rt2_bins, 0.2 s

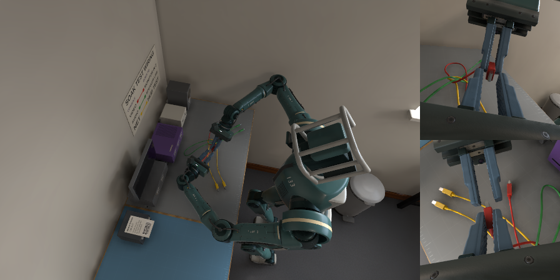R 462 -157 132, 26 57 -78, 91 -42 0, 10. L 479 -122 128, -40 -91 -6, -92 40 -1, 20. Base. Camera 373 539 1271, 9 -54 -84, -98 -21 4

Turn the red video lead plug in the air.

0 128 128 128 128 128 128 255 126 125 127 128 128 128 209 128 128 128
